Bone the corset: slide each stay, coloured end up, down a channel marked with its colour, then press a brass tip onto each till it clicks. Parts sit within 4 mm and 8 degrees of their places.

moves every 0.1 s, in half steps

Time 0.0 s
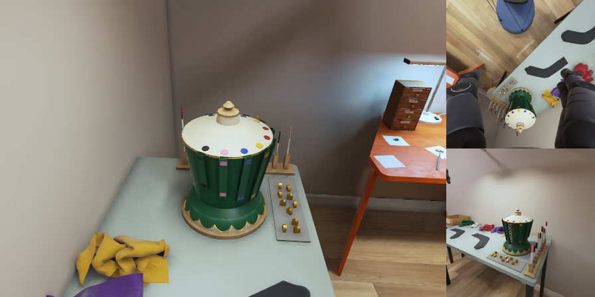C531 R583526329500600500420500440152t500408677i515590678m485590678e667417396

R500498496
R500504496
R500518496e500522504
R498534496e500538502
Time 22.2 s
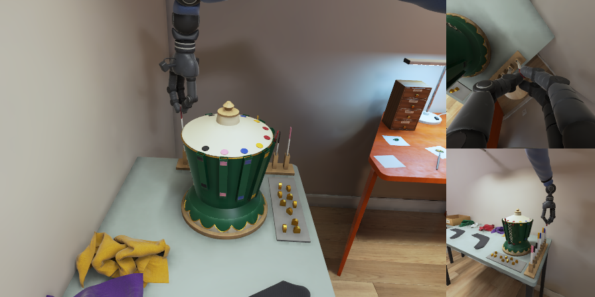C531 R469598476494600500436496577000t500494676i515509678m485507677e583493460

R502446496e495474484
R502418496e495462478
R502396496502496500500
R504380494502490500500
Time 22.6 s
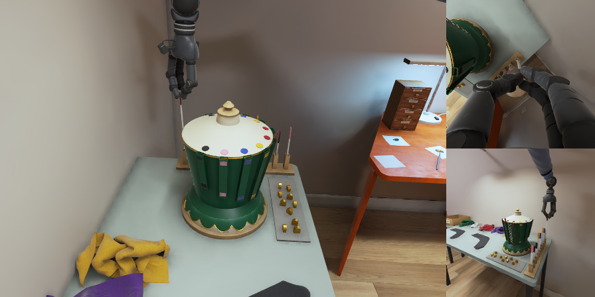C531 R469583475493600500435495576000t500494676i515508678m485506676e584483458

R508376490502472500500e498420456
R517378483502448498500e508406450
R525388475504428498500e516410457
R532408467506418500500
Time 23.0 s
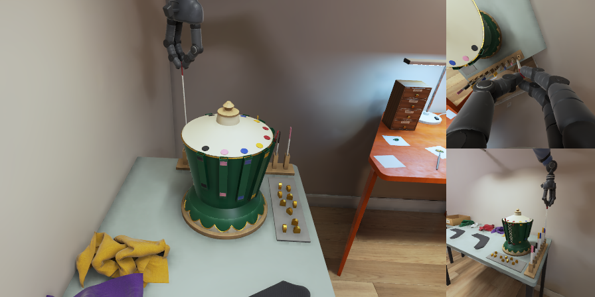C531 R472561473493600500418494556000t500494676i515508678m485506676e588463451

R540428464506414500500
R548442458506414498500
R554448455506414498500
R558452453506412498500
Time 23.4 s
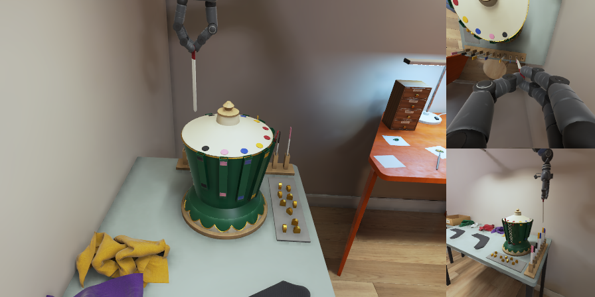C531 R480547466493600501400493497000t500494676i515508678m485506676e600447450

R560454453504412500500
R564458455504414500500e556452505
R566460457504414498500e556458507
R568462459506414498500e553470515
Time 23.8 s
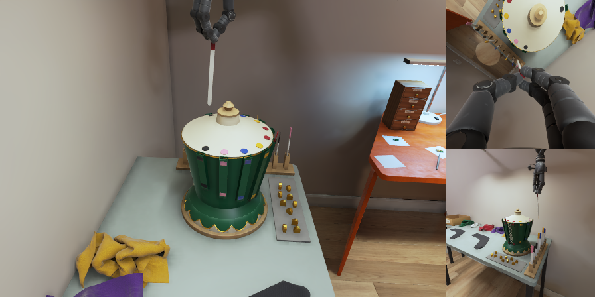C531 R495537456493600500426495433000t500494676i515508678m485506676e614435451

R568462457506412498500e558466509
R570466459504412498500e560458497
R570466457504414500500e560466505
R570470457504414500500e559476513
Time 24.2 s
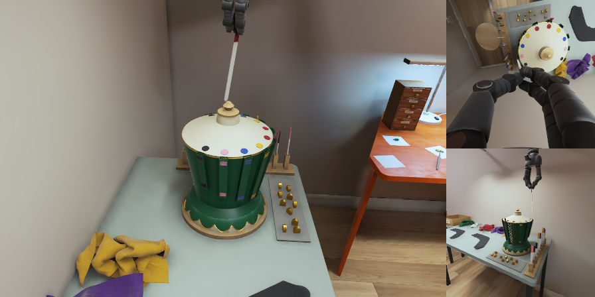C531 R510530448493600500481498402000t500494676i515508678m485506676e628426452

R572474457506414500500
R572478455506414498500
R574482452506414498500
R577488448504414498500e559490517
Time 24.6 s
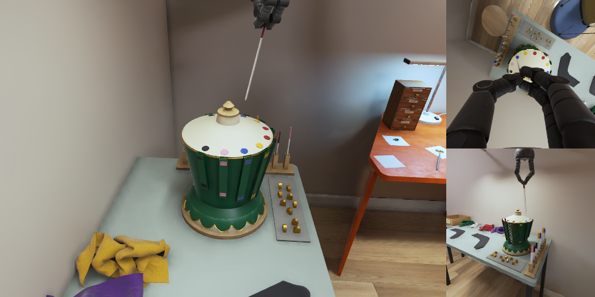C531 R525526439493600500542503409000t500494676i515508678m485506676e642419452

R579498448504424500500e559500527
R576510452502440500500e553498521
R562522455502460500500
R540534466502478498500
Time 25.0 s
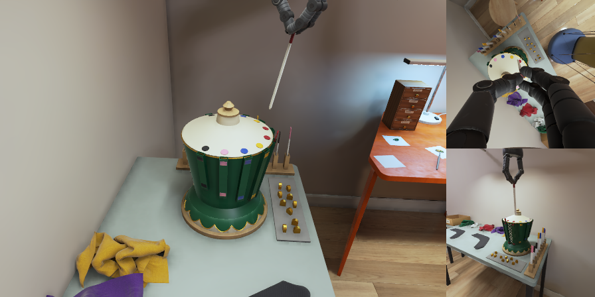C531 R540528430492600499577506437000t500494676i515508678m485506676e654418456

R517540477500490498500i500492496
R503532488
R498518496
hold
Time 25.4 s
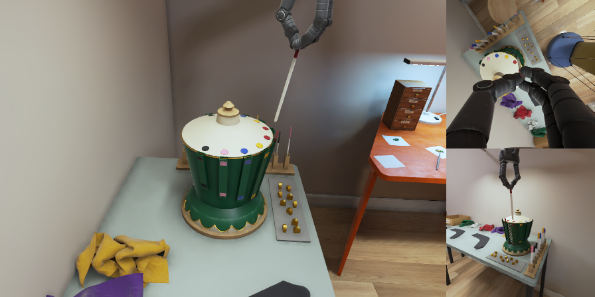C531 R542535427493600499580505440000t500494676i515508677m485506676e653420458

R502498496
hold
hold
hold
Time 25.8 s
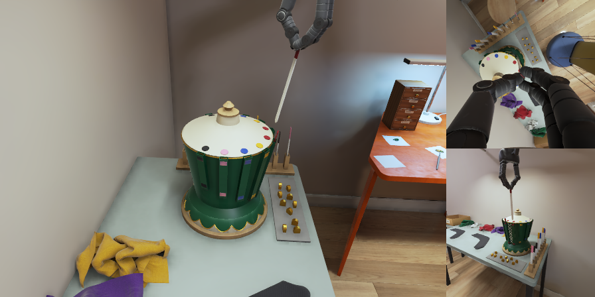C531 R542535427493600499580505440000t500494676i515508677m485506676e653421458

hold
hold
hold
hold
R498506496
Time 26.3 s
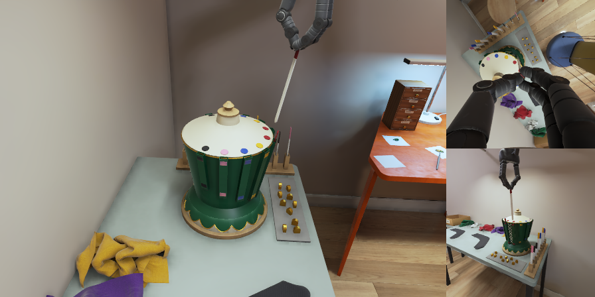C531 R542535427493600499580505440000t500494676i515508677m485506676e653421458

R496516498498502500500
R496522498498504502500
R496524498498504502500
R496522496e492512510
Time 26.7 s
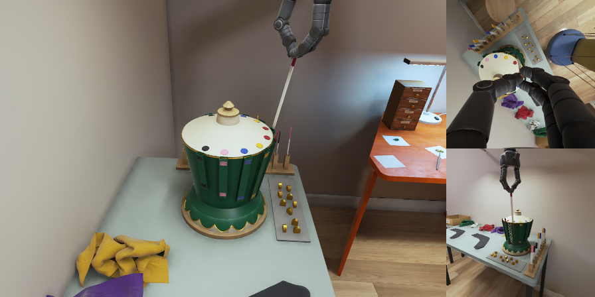C531 R541540428492600497578504438000t500494676i515508677m485506676e651423461

R494524496
R494532494
R492546496
R488566495
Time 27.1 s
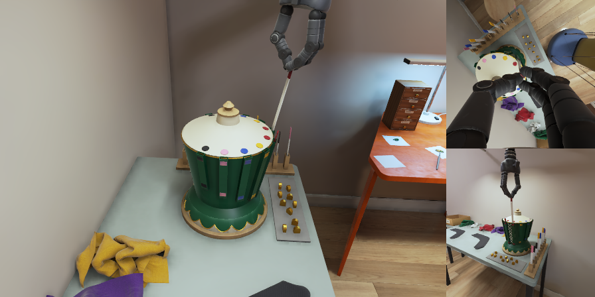C531 R540549427492600497578505438000t500494676i515508677m485506676e647426463

R486580495e457538520
R484586493e453540520
R486586491e453544520
R486586491e453548520
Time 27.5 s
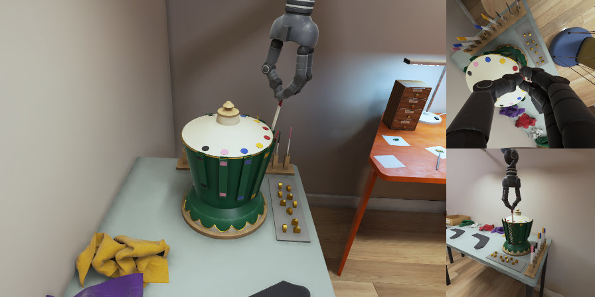C531 R537568426493600497579504438000t500494676i515508677m485506676e638434466

R486584493e455548520
R488574495e459544518
R490562496e465538514
R492542496
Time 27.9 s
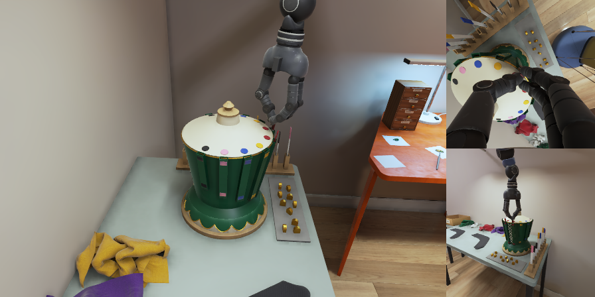C531 R534583426493600497579504438000t500494676i515508677m485506676e629443469

R496526496
hold
R500502496
hold
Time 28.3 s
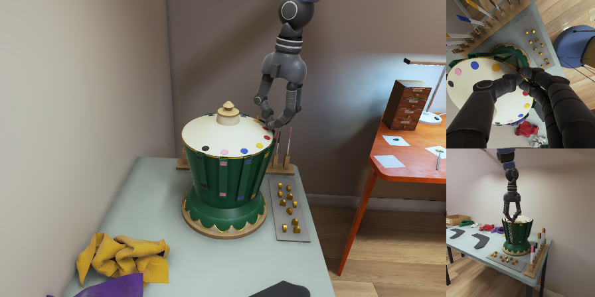C531 R534585426492600497578504438000t500494676i515508677m485506676e627445469

hold
R500498496502482500500t500505498i500494497m500497499e499522516
R502500494506466500500t500502499i500498499m500499499e497526518
R502498494506470502500t500499500i500501500m500501500
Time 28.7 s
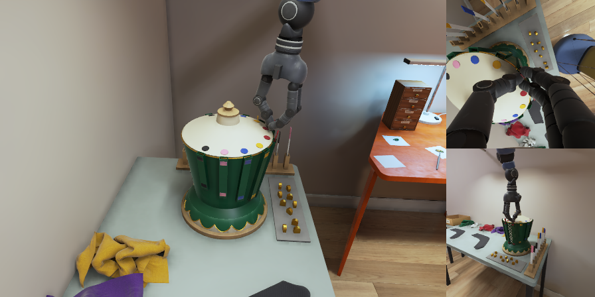C531 R534585426492600498587506451000t500494676i515509677m485507676e627447471

R502494494504482500500t500498500i500502500m500502500
R504480496t500496500i500503500m500503500
R506466498t500496500i500504500m500505500
R508454506t500490500i500508500m500507501
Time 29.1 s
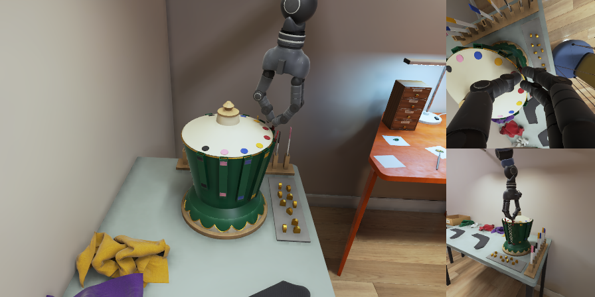C531 R535581426492600499589506455000t500489676i515512677m485510676e628445470

R507448518500504500500i500505500m500506501
R504454546500510496500m500505501e530486505
R498470574500518494500t500498501i500501501e522494507
R489490598498524490500e507522520
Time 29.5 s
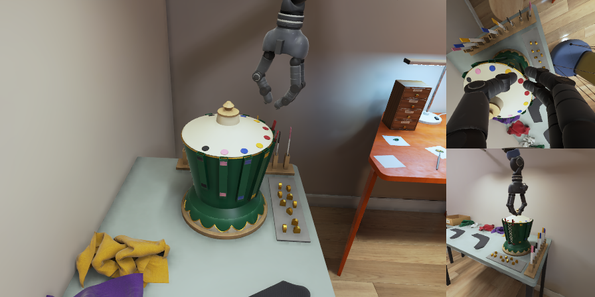C531 R535573438495600499585504447012t500482676i515517678m485516678e634442471

R483510609499530488500e490554536
R479530611501532488500e476564535
R479540603503530488500e468574535
R480548587504526490500e461572528
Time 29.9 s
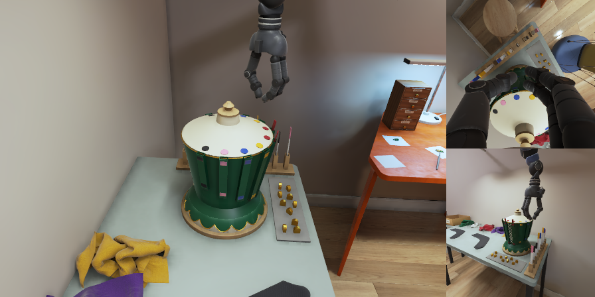C531 R531580461503600498571496430012t500482677i515517678m485516678e631454478

R483552567504522492500e461558516
R486552541504514496500e466542506
R493550522504506498500
R498536508502502500500
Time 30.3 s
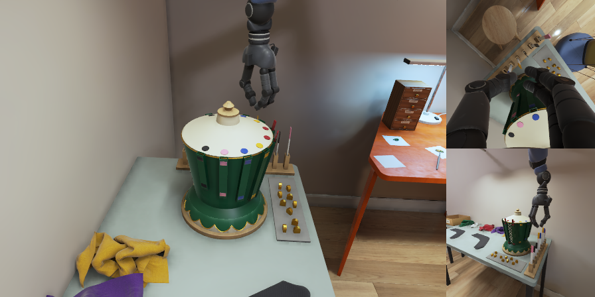C531 R528590469506600499565495424012t500482677i515517678m485516678e625463481

R500522500
R500510498
R500502496
hold
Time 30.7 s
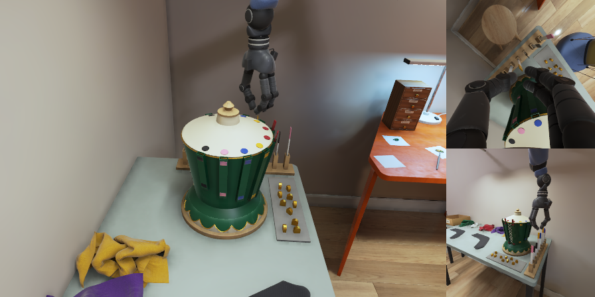C531 R528593470506600499565495424012t500482677i515517678m485516678e625465481

hold
hold
R502510496
R504524494
R504538494502502498500
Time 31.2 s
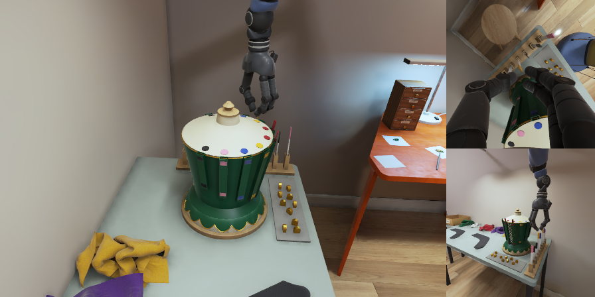C531 R529596470506600499565495424012t500482677i515517678m485516678e624467482

R502540496
R500532496
R502518498
R502508496
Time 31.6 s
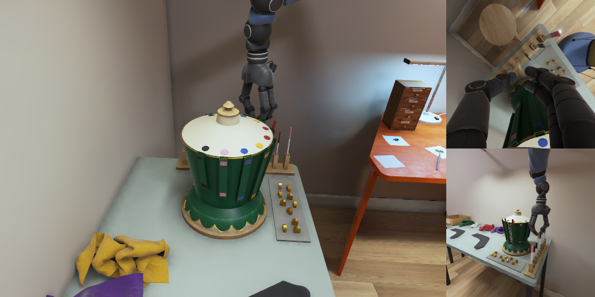C531 R529603469507600500564495423012t500482677i515517678m485516678e622471483

hold
hold
R500496498t500505500i500495500m500497501
Rm500496501
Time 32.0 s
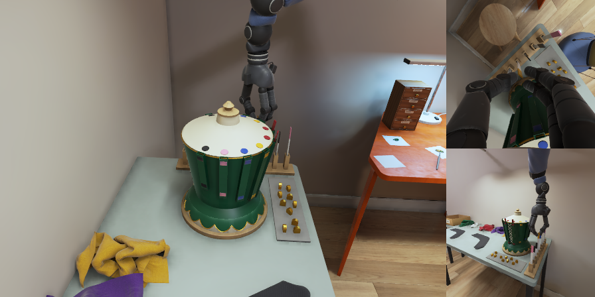C531 R529604469507600500564496423011t500483677i515516678m485516678e622471483

Rt500505500i500494500m500495500
Rt500505500i500494500m500494500
Rt500505500i500494500m500494500
Rt500501499i500498499m500499499
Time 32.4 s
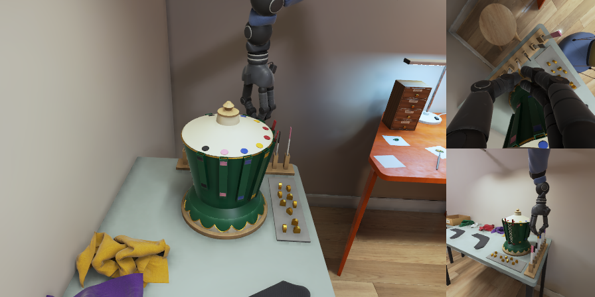C531 R529604470507600500564496423000t500489677i515509679m485510679e622471483

Rt500505498i500496498m500496498
Rt500508496i500494497m500494497
Rt500510496i500492497m500492497
R500494496i500492497m500494498
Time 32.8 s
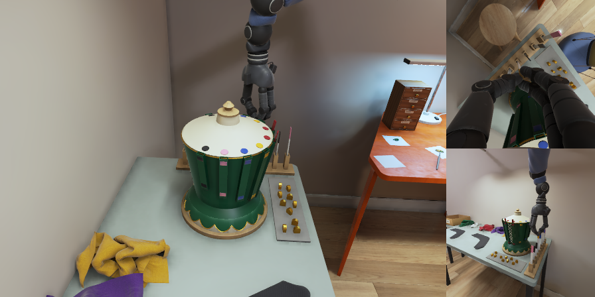C531 R529604470507600500564496423000t500493675i515507677m485505676e622471483

R500480496
R500460496e506480494
R500432496e511464488
R502408496t500507497e515454485
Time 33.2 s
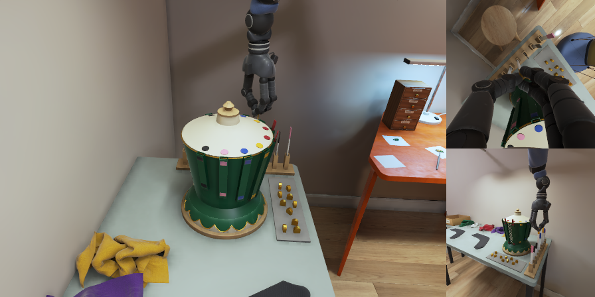C531 R529596470507600500564496423000t500493675i515507677m485505677e624467482

R502388490e521444481
R503378482500504500500e523440477
R506378464502512502500e525442475
R513384447502520502500e527446477
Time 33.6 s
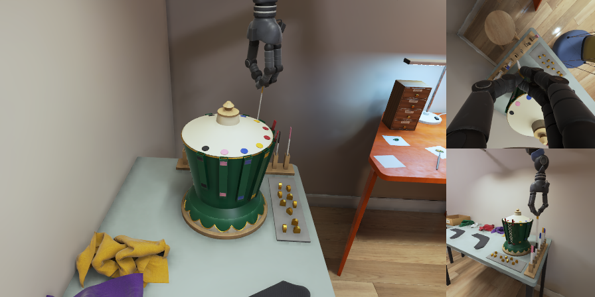C531 R530569465505600501560498420000t500493675i515507677m485505677e630454477

R515390431502526502500
R518396423504530504500
R516404413504530504500
R515408407502530504500e516452469
